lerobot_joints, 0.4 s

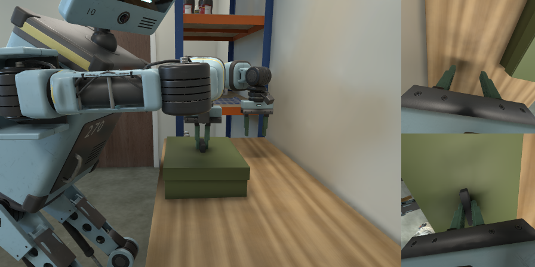R joints 124 6 -88 101 94 -91 -6, 406 53 103, -1 0 -100, 98 20 -1, 16. L joints 125 42 -92 86 93 -91 -35, 585 263 100, 0 0 -100, -98 -19 0, 56. Torso joints 351. Base. Camera 499 -786 341, -11 97 -23, 99 12 1
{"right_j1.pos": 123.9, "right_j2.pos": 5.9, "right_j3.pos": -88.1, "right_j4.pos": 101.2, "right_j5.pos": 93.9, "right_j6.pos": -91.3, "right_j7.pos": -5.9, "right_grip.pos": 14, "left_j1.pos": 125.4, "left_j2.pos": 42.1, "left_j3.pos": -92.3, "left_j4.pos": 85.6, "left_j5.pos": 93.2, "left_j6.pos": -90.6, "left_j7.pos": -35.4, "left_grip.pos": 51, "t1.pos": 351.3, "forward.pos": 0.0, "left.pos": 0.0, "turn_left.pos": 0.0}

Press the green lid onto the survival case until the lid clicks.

{"right_j1.pos": 124.7, "right_j2.pos": 5.8, "right_j3.pos": -87.4, "right_j4.pos": 101.6, "right_j5.pos": 94.3, "right_j6.pos": -91.9, "right_j7.pos": -5.6, "right_grip.pos": 0, "left_j1.pos": 125.4, "left_j2.pos": 42.1, "left_j3.pos": -92.3, "left_j4.pos": 85.7, "left_j5.pos": 93.2, "left_j6.pos": -90.6, "left_j7.pos": -35.4, "left_grip.pos": 51, "t1.pos": 351.5, "forward.pos": 0.2, "left.pos": -0.3, "turn_left.pos": 0.0}
